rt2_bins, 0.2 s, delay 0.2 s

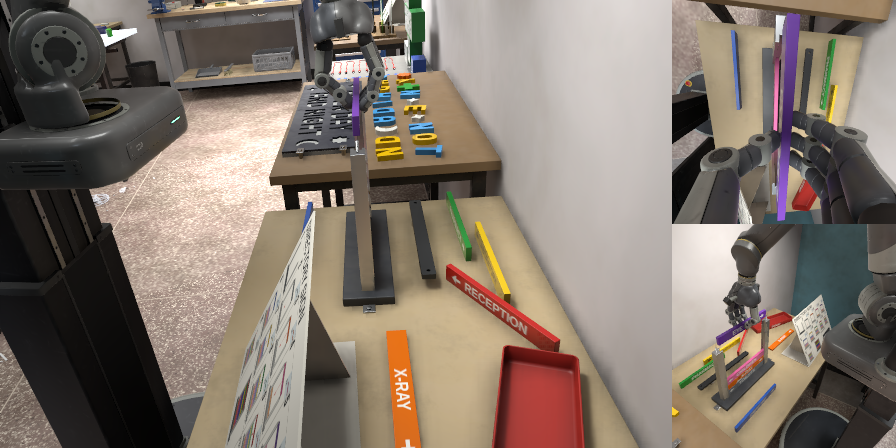R 457 252 355, 11 1 -99, 99 13 11, 6, tips 0 -15 174, 30 14 178, 0 14 177, -30 14 178. Base. Camera 610 -715 623, -19 86 -48, 98 17 -9

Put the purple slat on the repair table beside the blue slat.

0 111 125 125 128 128 128 255 128 128 128 128 128 128 128 128 128 128 128 128 128 128 128
